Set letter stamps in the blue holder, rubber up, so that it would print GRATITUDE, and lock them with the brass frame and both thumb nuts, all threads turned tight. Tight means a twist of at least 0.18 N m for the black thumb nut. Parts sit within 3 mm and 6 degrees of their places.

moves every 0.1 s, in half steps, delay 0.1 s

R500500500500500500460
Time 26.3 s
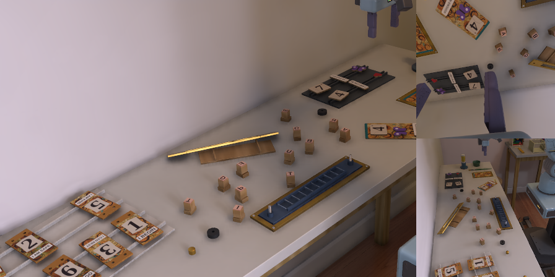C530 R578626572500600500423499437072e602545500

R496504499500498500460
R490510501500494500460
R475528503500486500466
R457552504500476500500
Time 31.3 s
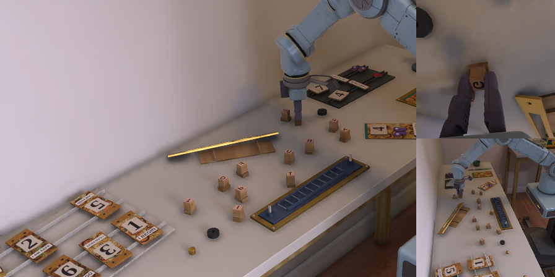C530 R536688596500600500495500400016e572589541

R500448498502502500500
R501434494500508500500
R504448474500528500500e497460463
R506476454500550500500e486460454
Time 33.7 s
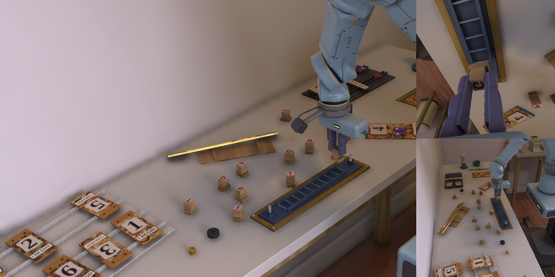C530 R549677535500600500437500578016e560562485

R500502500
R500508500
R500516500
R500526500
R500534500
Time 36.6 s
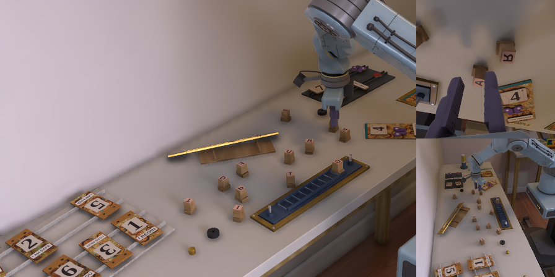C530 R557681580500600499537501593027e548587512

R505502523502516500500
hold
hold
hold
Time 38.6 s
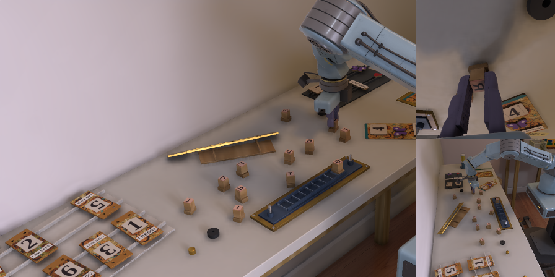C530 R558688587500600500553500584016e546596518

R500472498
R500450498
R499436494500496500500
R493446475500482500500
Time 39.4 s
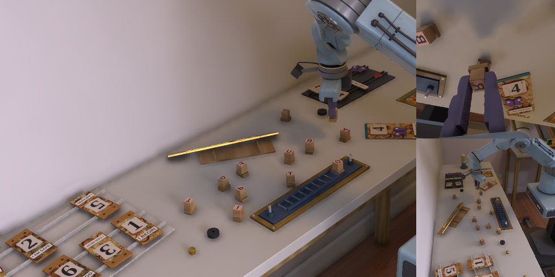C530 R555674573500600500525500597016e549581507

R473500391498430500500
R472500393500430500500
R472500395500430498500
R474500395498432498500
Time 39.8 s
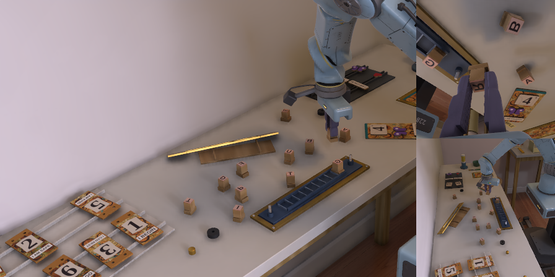C530 R549674550499600501472499596016e554569492

R477500406498440500500
R484504437500460500500
R491510466500478500500
R496512487
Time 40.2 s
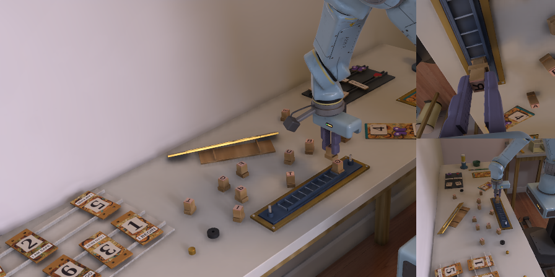C530 R545675532500600501438500579016e559562481

R500510498
R500506500
R500502500
hold
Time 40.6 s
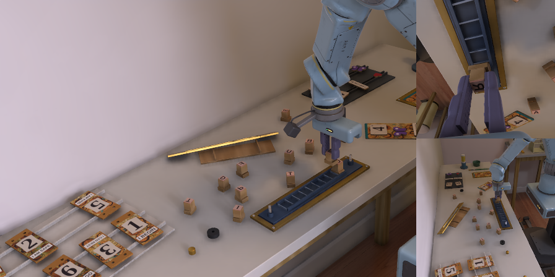C530 R544677531500600500437500577016e559563482

hold
R500508500
R502516498
R502528498
R500534500
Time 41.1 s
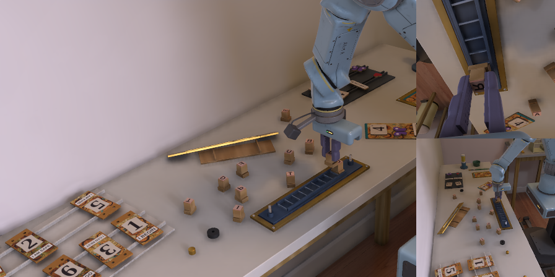C530 R545679531500600500437500578016e558564482

R500530500
R500522500
R500514500
R500508500
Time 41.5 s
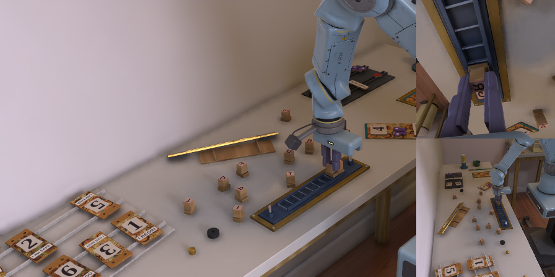C530 R545685531500600500437500578016e555567486

R500504500
hold
hold
R500502500500500500511
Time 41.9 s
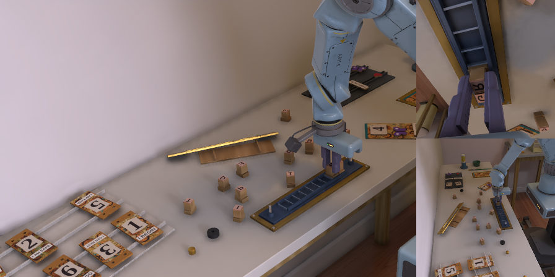C530 R545686531500600500437500578016e554567486

hold
hold
hold
R498492500
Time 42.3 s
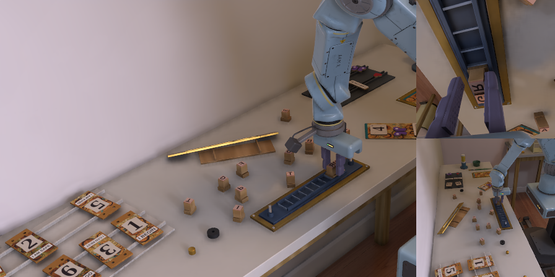C530 R545686531500600500437500578027e554568487

R498480502
R499472506500496500500
R500468512500490500500
R506476527500468500500
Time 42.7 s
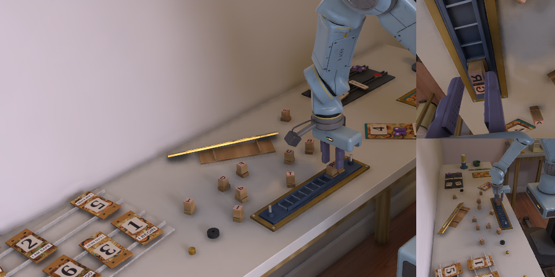C530 R544682532500600500435500576027e556566485

R517490549500438500500
R525502570500414500500
R530506579500400500500
R531504579500398498500
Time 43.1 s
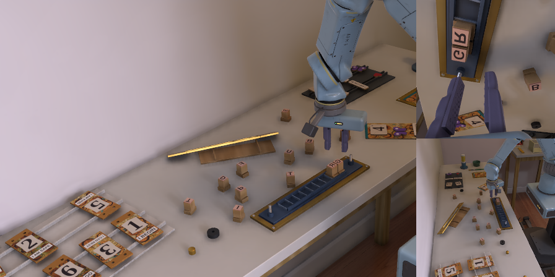C530 R548680544500600500406500534027e562563495

R535504582500396498500
R537504580500398500500
R538504578500400500500e546510573
R530504561500420500500e535512555
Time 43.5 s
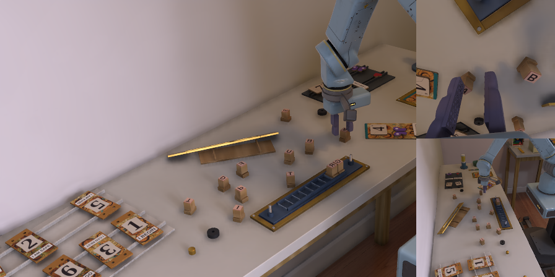C530 R556681562500600500409500459027e572564514

R519504539500450500500
R509500519500474500500
hold
hold
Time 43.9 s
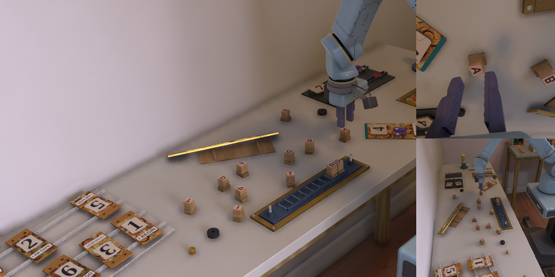C530 R560681570500600500429500430027e578566522

hold
hold
R502504500
R502508500
R502518500
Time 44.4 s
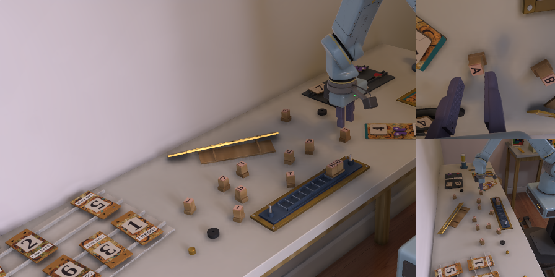C530 R560681569500600500428500430027e578566523

R500526500
R500528500
R502522500
R504514503
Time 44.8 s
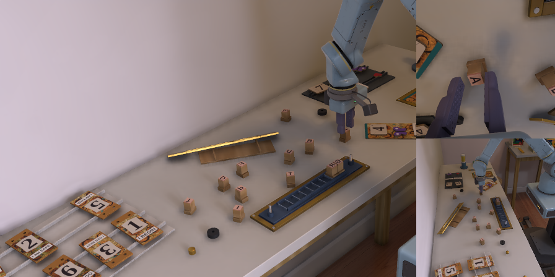C530 R560686570500600500428500430027e577569525

R503506505500500500473
hold
R500500500
hold
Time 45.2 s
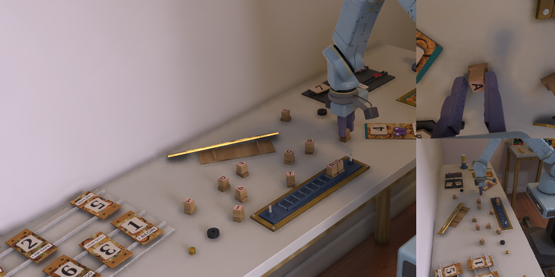C530 R561688570500600500428500430017e577570527

hold
hold
R500498500
R500488500
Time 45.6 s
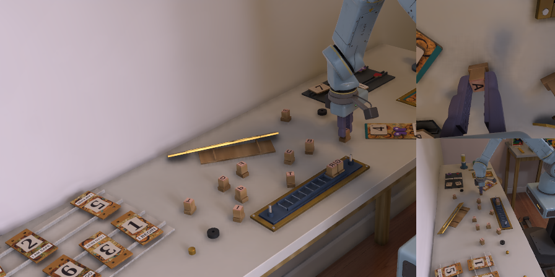C530 R561688570500600500428500430016e577570527

R500472500
R500448498
R497434494500506500500
R489448478500524500500
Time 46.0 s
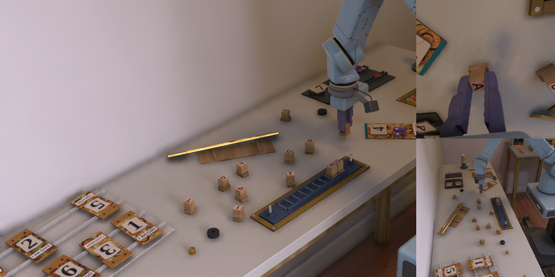C530 R561682570500600500428500430016e579566523

R477474461500546500500
R468492441500568500500
R462498426500584500500
R459500420500590500500
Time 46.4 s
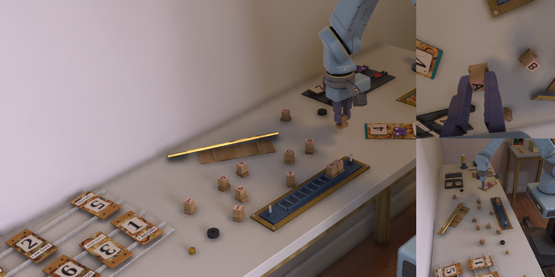C530 R556674562500600500410500457016e576561512

R461500420500592500500
R463500420500592500500
R462500422500590500500
R466500425500588500500
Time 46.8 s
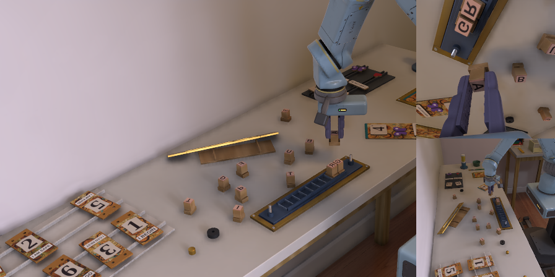C530 R548674544500600500403500525016e566560496

R469500429500582502500e469508421
R479504451500558502500
R487510474500530500500
R495512491498512500500
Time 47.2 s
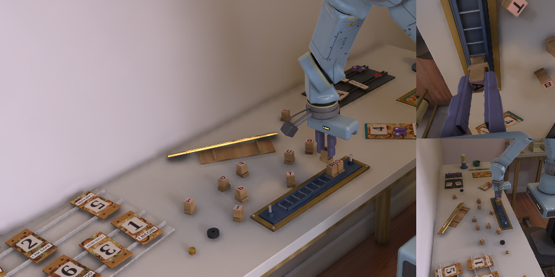C530 R541675529500600501432499574016e560562480

R498510498
R500506500500500500500
hold
hold
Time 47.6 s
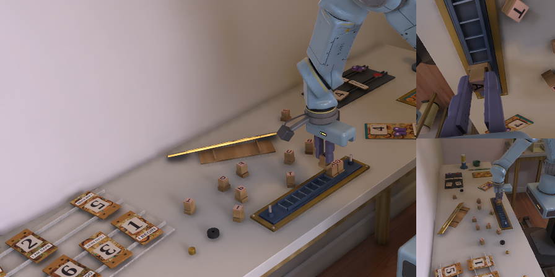C530 R541677528500600500437500577016e558563479

hold
R500508500
R502518500
R502530500
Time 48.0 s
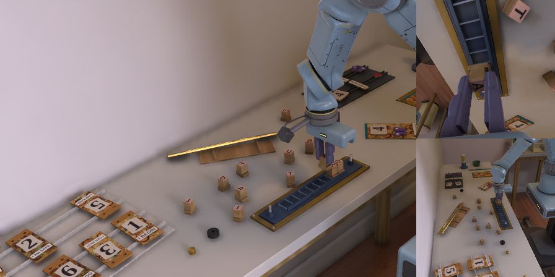C530 R541678528500600500437500577016e558563479

R500534500
R498530500
R500522500
R500514500
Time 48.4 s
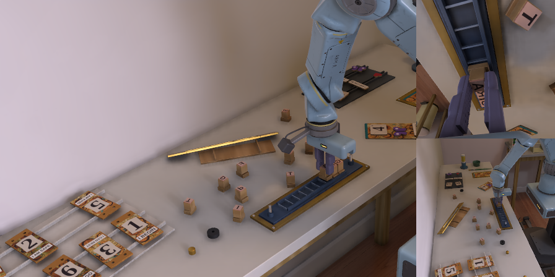C530 R541685528500600500437500577016e554567483

R500508500
hold
hold
R500504500500502500511
hold
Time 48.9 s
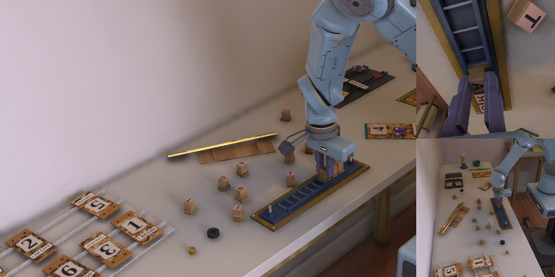C530 R541686528500600500437500577016e553568484

hold
hold
R500494502
R500486502
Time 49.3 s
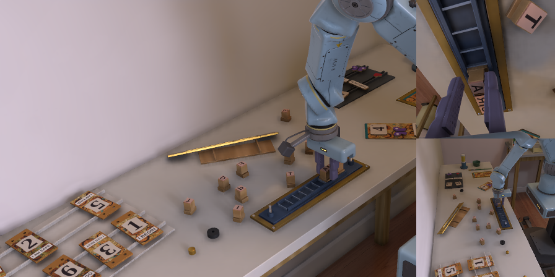C530 R541686528500600500437500578027e553568484

R498476502
R494464503500502500500
R479470505500518500500
R458490508500542500500
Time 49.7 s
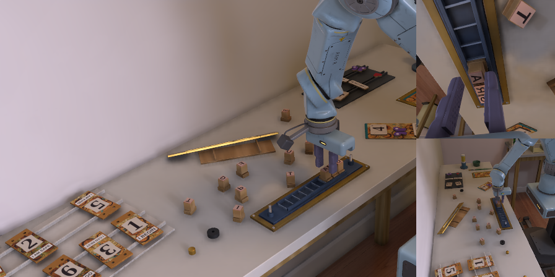C530 R540681529500600500438500578027e555566481

R440506514500560500500
R431508515500570500500
R438508512502564500500
R461506507502540500500
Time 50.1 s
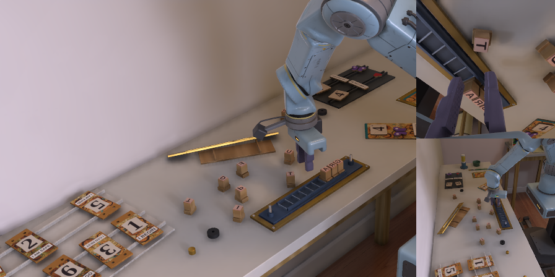C530 R528680531500600500475501597027e547574475

R481502503500520502500
hold
hold
hold
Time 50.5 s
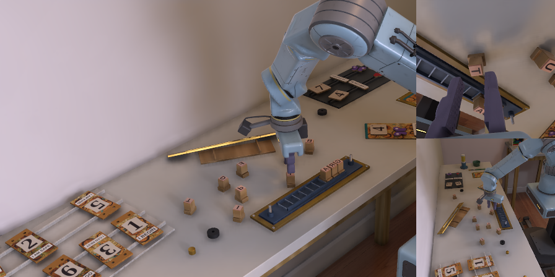C530 R523681532500600500495500600027e543578473

R502504498500508500500
R503508496500516500500
R500516498500512500500
R500524500
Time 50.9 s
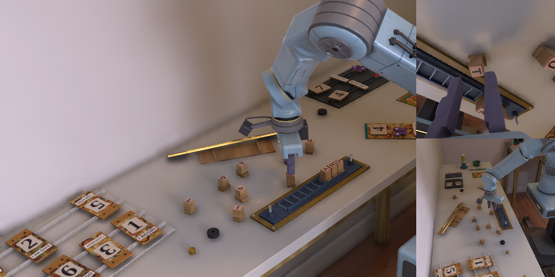C530 R523682532500600500500500600027e542579472

R500526500
R500524498
R501516496
R501506496500500500473
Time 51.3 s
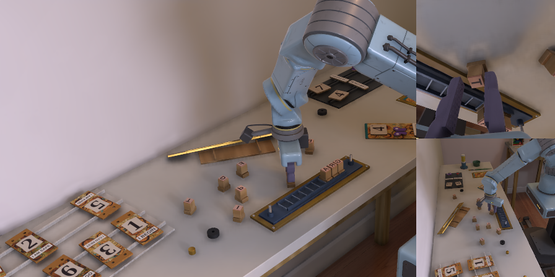C530 R523687531500600500502500600027e540582473

R500500498
hold
hold
hold
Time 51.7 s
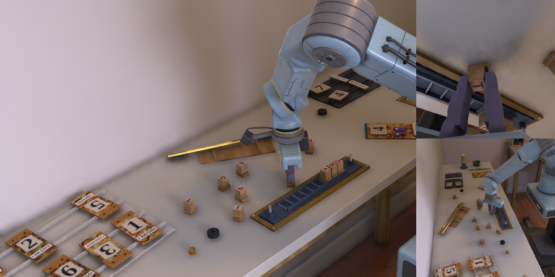C530 R523688531500600500502500600016e540582473

hold
R500498500
R500486500
R500468500
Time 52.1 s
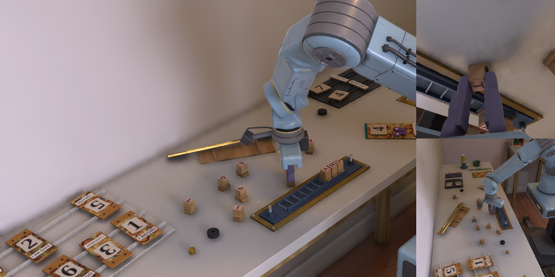C530 R523688531500600500502500600016e540582473

R502446498500498500500
R505434497500492500500
R519450491500470500500
R536476485500444498500
